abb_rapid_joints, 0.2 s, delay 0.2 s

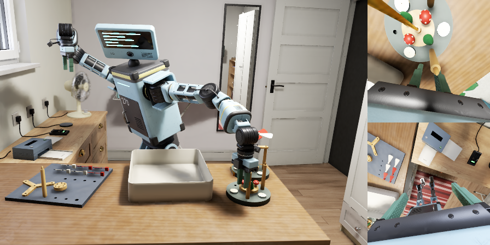R joints 138 28 -77 89 -60 115 -109, 412 -132 490, 0 0 -100, 0 -100 0, 110. L joints 85 111 -114 46 129 -66 -81, -6 858 99, -1 0 -100, 9 100 0, 29. Torso joints 472. Base. Camera 864 1630 666, -56 -78 -27, -82 58 3
T_ROB_R: MoveAbsJ [138.3,27.8,-77.4,89.3,-60.5,115.1,-108.7], vmax, fine, tool0;
T_ROB_R: g_MoveTo 110.0;
T_ROB_L: MoveAbsJ [85.4,111.2,-114.3,46.2,129.5,-65.5,-81.0], vmax, fine, tool0;
T_ROB_L: g_MoveTo 29.1;
Set_torso [472.2];
Set_base [0.0,0.0,0.0];

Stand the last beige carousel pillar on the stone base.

T_ROB_R: MoveAbsJ [138.3,27.7,-77.4,89.3,-60.5,115.1,-108.7], vmax, fine, tool0;
T_ROB_L: MoveAbsJ [73.0,118.5,-95.4,68.6,120.7,-64.3,-66.6], vmax, fine, tool0;
T_ROB_L: g_MoveTo 32.1;
Set_base [-0.1,-0.1,0.0];
